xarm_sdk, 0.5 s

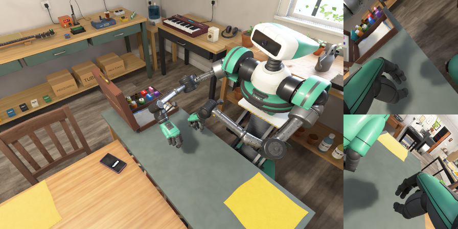R 570 -140 862, 0 19 -98, 0 98 19, 15, tips 15 32 124, 23 62 125, 6 62 125, -10 40 66, -21 39 59. L 406 -142 862, 0 19 -98, 2 98 19, 15, tips 15 -31 125, 24 -62 125, 6 -62 125, -10 -40 66, -21 -39 60. Base. Camera 996 405 1717, -44 -59 -68, -78 62 -4
right.set_servo_cartesian([569.9, -140.2, 862.2, 169.0, 0.0, 179.7])
right.set_gripper_position(130)
right.move_thumb(15.0, 32.0, 124.3)
right.move_index(23.2, 61.5, 125.3)
right.move_middle(6.1, 61.7, 124.9)
right.move_ring(-9.8, 40.0, 66.1)
right.move_little(-21.4, 38.8, 59.4)
left.set_servo_cartesian([406.3, -141.8, 861.6, 169.3, -0.5, 179.1])
left.set_gripper_position(136)
left.move_thumb(15.0, -31.4, 124.5)
left.move_index(23.6, -61.8, 125.4)
left.move_middle(5.9, -61.8, 125.5)
left.move_ring(-9.6, -39.9, 66.2)
left.move_little(-21.4, -38.6, 59.9)
base.move(0.0, 0.0, 0.0)

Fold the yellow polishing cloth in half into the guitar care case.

right.set_servo_cartesian([569.5, -140.8, 862.5, 168.9, 0.0, 179.7])
right.move_thumb(15.1, 32.1, 124.1)
right.move_index(23.2, 62.1, 125.4)
right.move_middle(6.0, 61.6, 124.9)
right.move_ring(-9.8, 40.8, 65.8)
right.move_little(-20.9, 38.9, 59.2)
left.set_servo_cartesian([406.1, -142.2, 861.6, 169.3, -0.4, 179.1])
left.set_gripper_position(137)
left.move_thumb(14.7, -30.8, 123.9)
left.move_index(23.9, -61.8, 125.9)
left.move_middle(5.9, -62.0, 125.6)
left.move_ring(-9.6, -39.9, 66.3)
left.move_little(-21.1, -39.1, 59.5)
base.move(-0.7, 121.7, -0.1)
